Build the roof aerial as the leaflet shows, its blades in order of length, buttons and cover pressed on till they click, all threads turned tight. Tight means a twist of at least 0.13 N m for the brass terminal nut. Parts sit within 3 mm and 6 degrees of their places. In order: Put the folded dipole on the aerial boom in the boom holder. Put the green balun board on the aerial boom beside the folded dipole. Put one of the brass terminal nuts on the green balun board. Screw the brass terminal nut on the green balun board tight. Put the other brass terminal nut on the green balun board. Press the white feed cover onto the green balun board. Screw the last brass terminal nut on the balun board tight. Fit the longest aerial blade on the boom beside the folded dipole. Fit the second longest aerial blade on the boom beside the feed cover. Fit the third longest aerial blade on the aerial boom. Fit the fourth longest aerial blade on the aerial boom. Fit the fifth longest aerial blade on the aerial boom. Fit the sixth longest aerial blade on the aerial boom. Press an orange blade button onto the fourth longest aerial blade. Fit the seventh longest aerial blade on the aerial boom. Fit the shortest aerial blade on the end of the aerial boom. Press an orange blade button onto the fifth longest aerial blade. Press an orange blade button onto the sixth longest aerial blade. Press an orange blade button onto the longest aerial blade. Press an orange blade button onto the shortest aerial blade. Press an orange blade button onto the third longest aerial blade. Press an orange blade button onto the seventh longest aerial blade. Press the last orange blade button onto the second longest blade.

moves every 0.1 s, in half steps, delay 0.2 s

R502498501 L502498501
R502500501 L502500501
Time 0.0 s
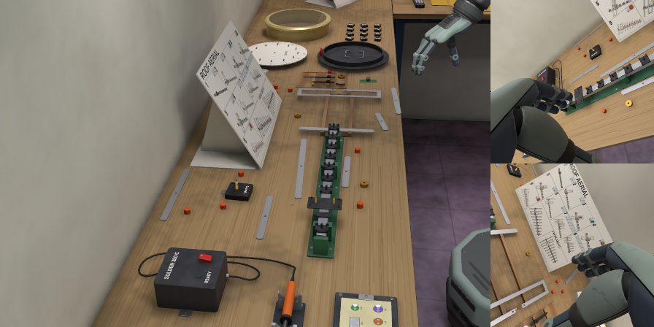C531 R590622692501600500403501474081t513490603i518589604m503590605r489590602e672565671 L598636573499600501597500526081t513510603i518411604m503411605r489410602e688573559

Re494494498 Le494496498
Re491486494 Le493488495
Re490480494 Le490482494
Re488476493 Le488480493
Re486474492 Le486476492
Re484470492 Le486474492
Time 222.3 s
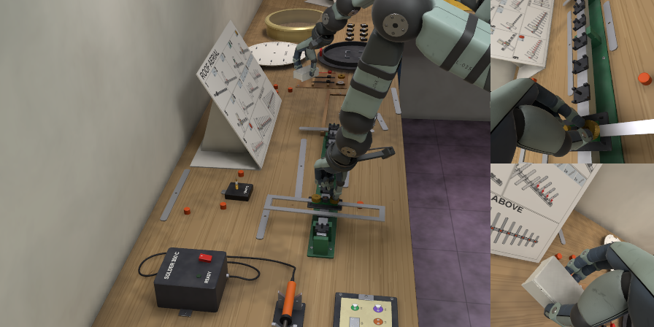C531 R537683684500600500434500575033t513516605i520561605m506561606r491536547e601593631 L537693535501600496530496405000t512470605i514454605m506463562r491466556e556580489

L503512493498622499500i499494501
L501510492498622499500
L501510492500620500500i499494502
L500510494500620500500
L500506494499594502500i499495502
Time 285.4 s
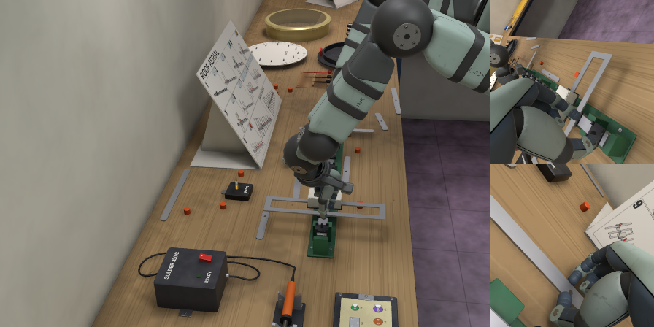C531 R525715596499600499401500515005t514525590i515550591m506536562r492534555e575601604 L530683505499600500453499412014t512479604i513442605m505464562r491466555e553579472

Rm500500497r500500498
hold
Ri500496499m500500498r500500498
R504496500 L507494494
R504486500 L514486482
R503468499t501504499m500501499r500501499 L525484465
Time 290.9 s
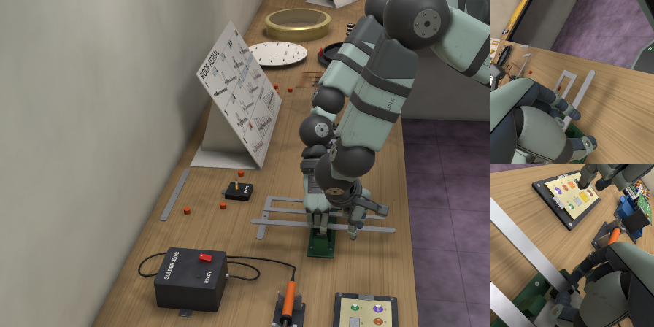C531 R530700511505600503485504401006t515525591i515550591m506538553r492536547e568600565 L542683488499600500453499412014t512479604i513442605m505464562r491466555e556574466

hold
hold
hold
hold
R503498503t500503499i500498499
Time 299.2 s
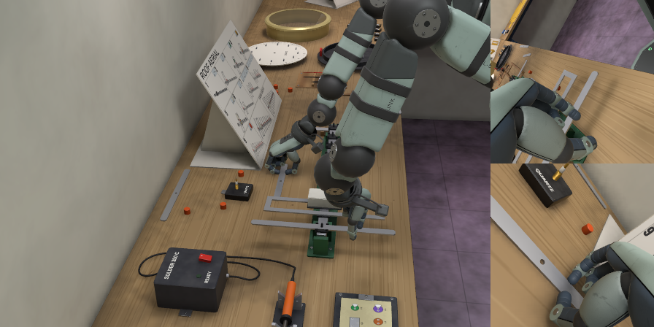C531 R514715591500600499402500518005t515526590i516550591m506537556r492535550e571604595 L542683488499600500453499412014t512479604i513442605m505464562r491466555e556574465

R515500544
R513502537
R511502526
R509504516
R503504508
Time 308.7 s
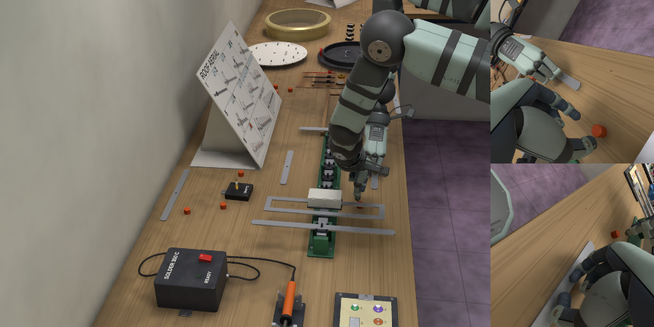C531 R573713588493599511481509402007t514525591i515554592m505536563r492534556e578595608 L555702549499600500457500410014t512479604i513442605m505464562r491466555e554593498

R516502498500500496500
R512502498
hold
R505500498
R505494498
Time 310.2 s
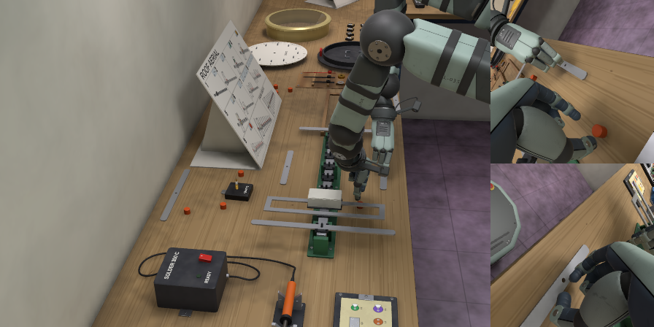C531 R578709587499599510481510402008t515525591i515554592m505536563r492534556e579592607 L555702549499600500457500410014t512479604i513442605m505464562r491466555e554593498

L503526499
L501526498
L501520498
L501514498501500498500
hold
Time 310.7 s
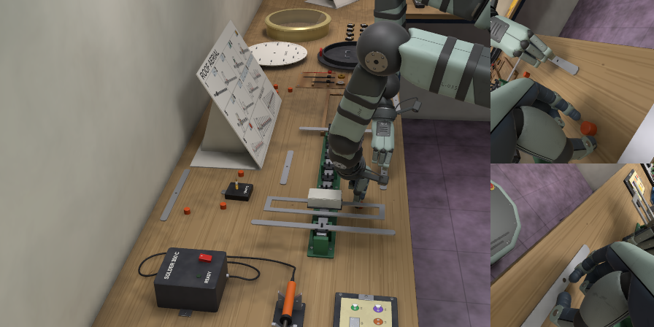C531 R578709587499599510481510402007t515525591i515554592m505536563r492534556e579592607 L555708549499600500457500410014t512479604i513442605m505464562r491466555e553598499

hold
hold
Lt500497500i500504500
Lt500496500i500505500
Lt500496500i500505500
Lt500496500i500506500
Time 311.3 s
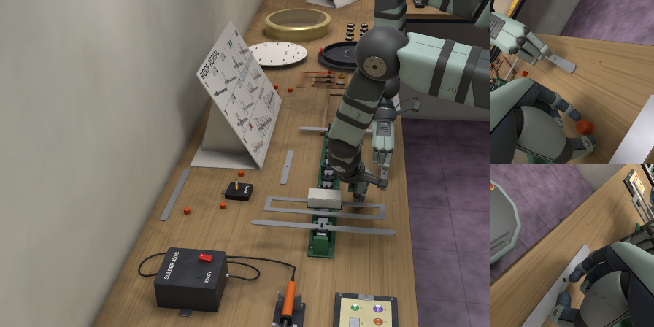C531 R578709587499599510481510402007t515525591i515554592m505536563r492534556e579592607 L555709549500600500457500410012t513478604i513444606m505464562r491466555e553600499

Lt500496500i500506500
Lt500496500i501506500
Lt500498500i500503499
Lt500494498i501507497m500500498r500500498
Lt501491497i501509496m501500497
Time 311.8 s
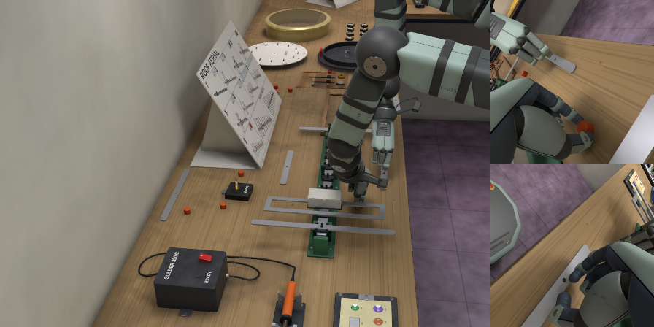C531 R578709587499599510481510402007t515525591i515554592m505536563r492534556e579592607 L555709549500600500457500410005t513474605i513450606m505463562r491466555e553600499

Li501508497r500500497
Lt501490497i501508497m500500497
Lm500500497r500500498
Lr500500498
hold
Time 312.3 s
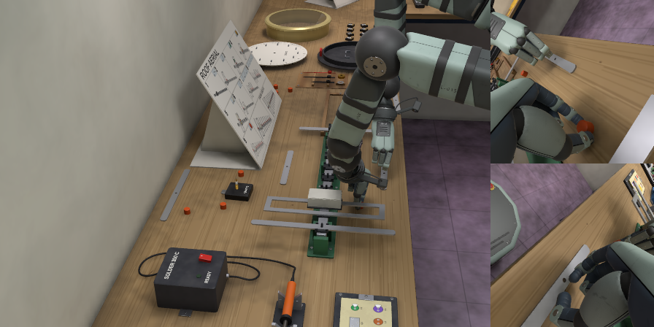C531 R578709587499599510481510402007t515525591i515554592m505536563r492534556e579592607 L555709549500600500457500410004t513474604i513451605m506463559r491466553e553600499

Lt501491498m500500497r500500498
R501490498 L501496498
R501476498 L501488498r500499498
R501460498 L506478496i501509498m500500498r500499498
R501446496 L513470494
R501434496498500499500 L528474494499500502500
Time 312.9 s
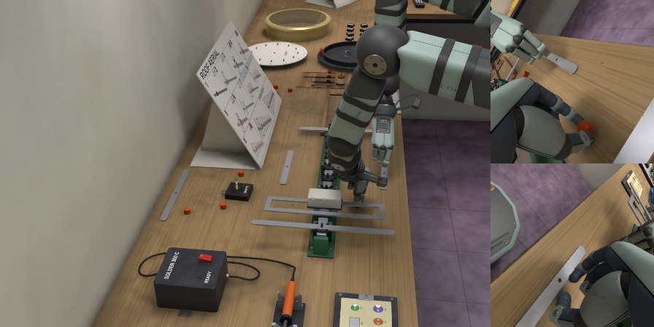C531 R577706587499599510481510402007t515525591i515554592m505536563r492534556e579589606 L555708549500600500457500410004t513473604i513451605m506463554r491466549e553599498

R501428498496500499500 L547486490m500499499r500499499
R500432500492500499500 L556496488e499492491
R502442501488500497500 L552502488e493500484
R500454500486500497500 L540508490
R498466499488500497500 L526514493
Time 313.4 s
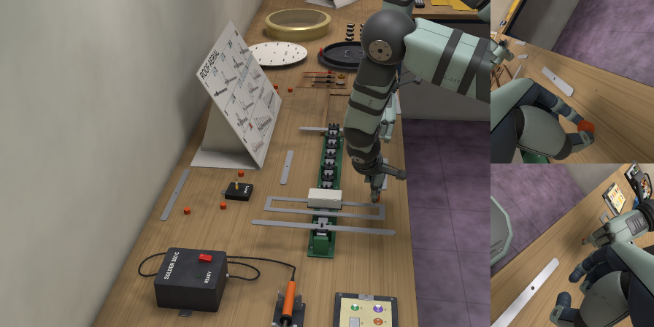C531 R577689587500600506481506402007t515525591i515554592m505536563r492534556e587574604 L565704547499600500457500410004t513473604i513451606m506462553r491464547e554593498

R500480500494500500500 L512512496
L505506498
hold
R501498496500500500500
hold
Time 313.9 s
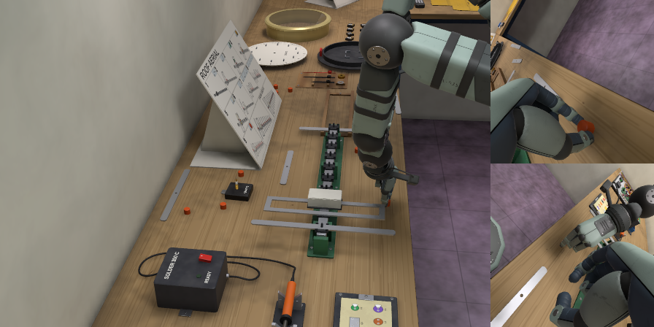C531 R577683587501600499482499402007t515525591i515554592m505536563r492534556e592569606 L569706546499600500457500410004t513473604i513451606m506462553r491464547e554595498

L501500498
L501504498
L501508498
L501510496
L501510496
L501510496
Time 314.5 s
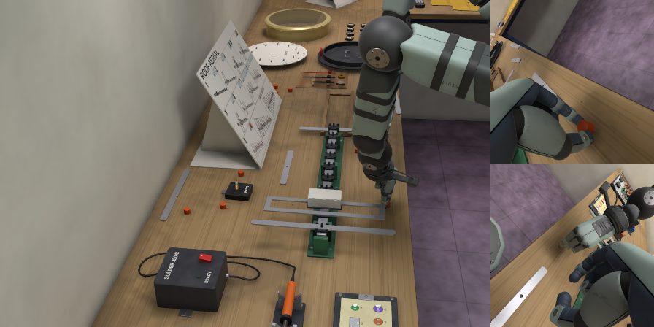C531 R577683587501600499482499402007t515525591i515554592m505536563r492534556e592569606 L569707546499600500457500410004t513473604i513451606m506462553r491464547e554596498

L503506499
L503502499
hold
hold
Lt501495499i501505499
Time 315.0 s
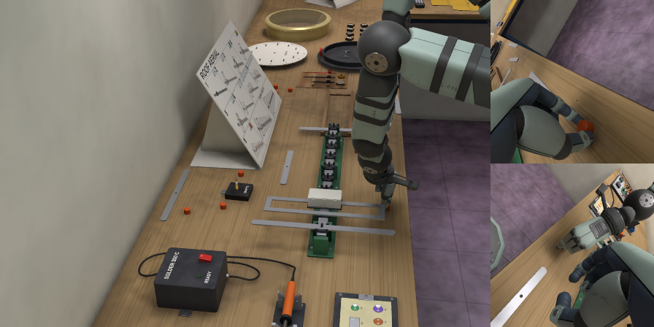C531 R577683587501600499482499402007t515525591i515554592m505536563r492534556e592569606 L570710546499600500457500410004t513473604i513451606m506462553r491464547e553598499

L501498498t500501500i500501500
Li500499500
L501498498t500501500
Li500499500
Lt500501500i500499500
Lt500505499i499495499
Lt500508500i499491499m500500502r500501504
Lt500506500m500501506r500502505
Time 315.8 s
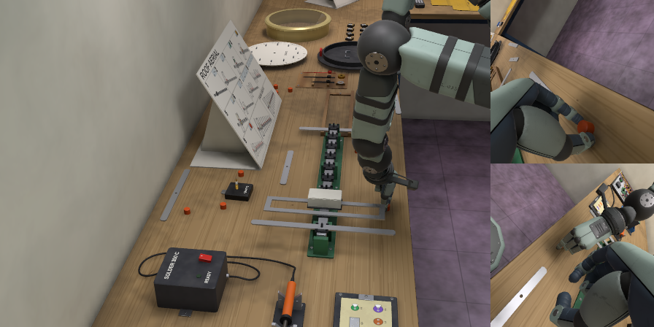C531 R577683587501600499482499402007t515525591i515554592m505536563r492534556e592569606 L569709546499600500457500410007t513475605i513449606m506462553r491464547e553597499

Lt500502500i500495500m500501504r500502506
Lt500499500i500499500m500501506r500501504
Lr500500503
L501496496m500500502
L501484496m500500502
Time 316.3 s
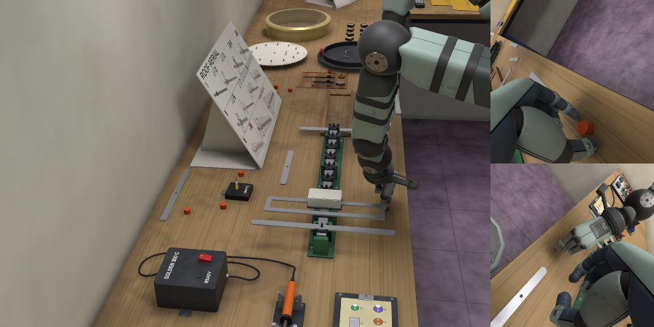C531 R577683587501600499482499402007t515525591i515554592m505536563r492534556e592569606 L569709546499600500457500410017t513481604i512440605m506463558r491467553e553597499

L501468498
L503452499
L503442499m499500501
L503432499
L501430498
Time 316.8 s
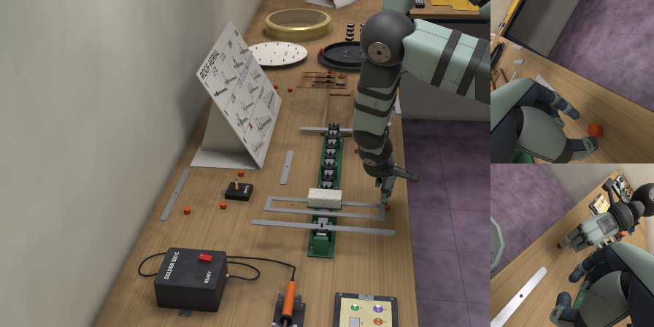C531 R577683587501600499482499402007t515525591i515554592m505536563r492534556e592569606 L569705546499600500457500410016t513480604i512440605m506464561r491466555e555592498

L501436498
L501450498
L501462498
L501474498
L501486498
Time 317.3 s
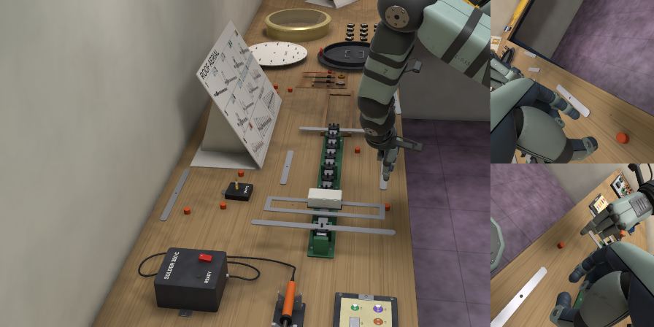C531 R577683587501600499482499402007t515525591i515554592m505536563r492534556e592569606 L570686546499600500457500410016t513480604i512440605m505464562r491466555e560576494

hold
hold
hold
B506504496
B516511488
B527520480
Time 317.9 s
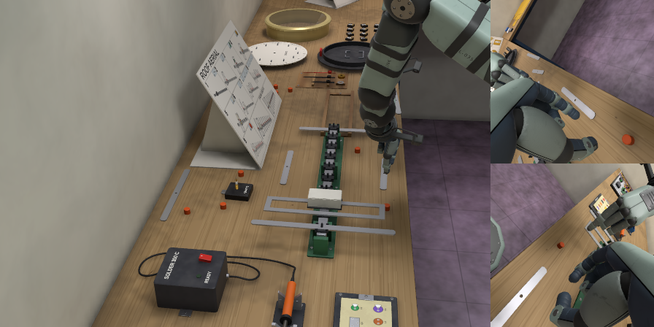C531 R577683587501600499482499402007t515525591i515554592m505536563r492534556e592569606 L569683546499600500457500410016t513480604i512440605m505464562r491466555e562574493

R491502494 B536526473
B544531468
B549534464
B551535463
B549534464
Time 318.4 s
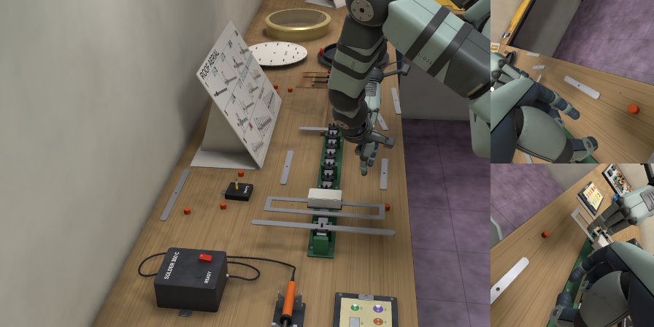C531 R565683585501600499474499404007t515525591i515554592m505536563r492534556e581570602 L554683545499600500450500413016t513480604i512440605m505464562r491466555e542574492

B546532466
B540528470
B532522476
B521515484
B510508492
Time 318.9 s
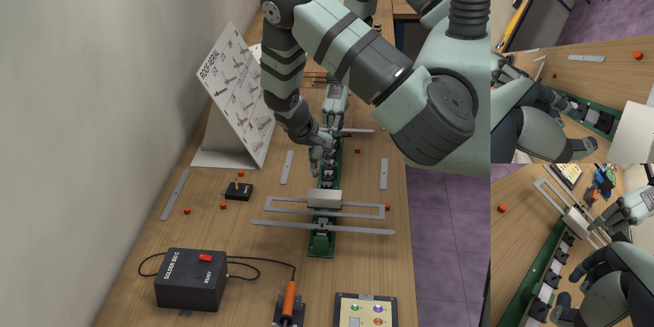C531 R545683584501600499461499408007t515525591i515554592m505536563r492534556e564569599 L529683545499600500439500421016t513480604i512440605m505464562r491466555e511574495

hold
hold
hold
hold
hold
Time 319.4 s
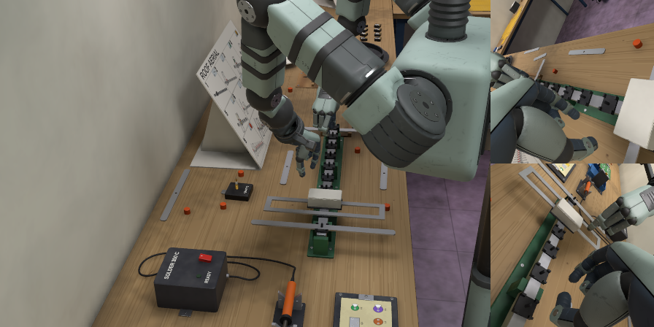C531 R542682584500600499458499409007t515525591i515554592m505536563r492534556e560569599 L525683546499600500437500423016t513480604i512440605m505464562r491466555e504573496

hold
hold
hold
hold
hold
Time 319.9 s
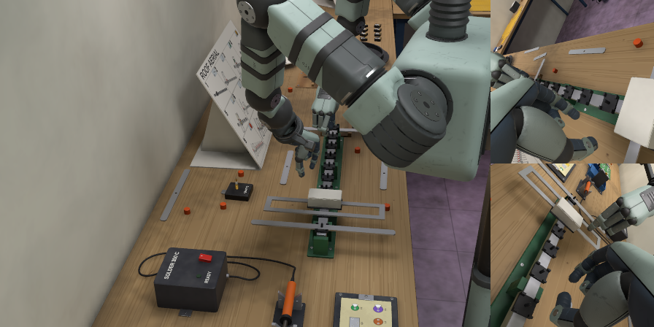C531 R541683584501600499459499409007t515525591i515554592m505536563r492534556e560570599 L524683546499600500437500423016t513480604i512440605m505464562r491466555e504574496

Lt500502500i500498500
Lt500509501i500490501
Lt500520501i500479501
Lt500526499i500475498
Lt500521498i500481497
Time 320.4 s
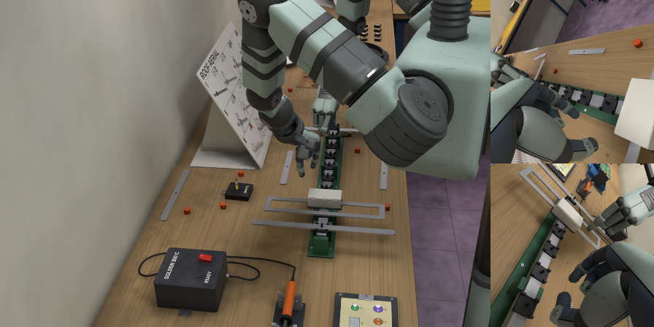C531 R542683584501600499458499409007t515525591i515554592m505536563r492534556e560570599 L524683546499600500437500423017t513481605i512439605m505464562r491466555e504574496

hold
hold
Lt500502499
Lt501500500i500501501
L491492501501498503500t500497501i500505501
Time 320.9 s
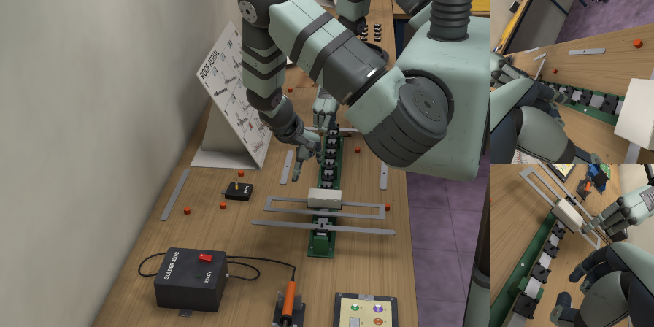C531 R542683584501600499458499409007t515525591i515554592m505536563r492534556e560569599 L524683546499600500437500423059t512510603i512412604m505464562r491466555e504574496

L477482504502494505500t500493501i500508499
L455480510503492508500t500491498i500509495
L436488516505490510500t500489492i500510490
L415494525508486514500t500489488i500509488
L398496531509482514500t500490488i501509491
L386498533509480516500t500490493i500504496
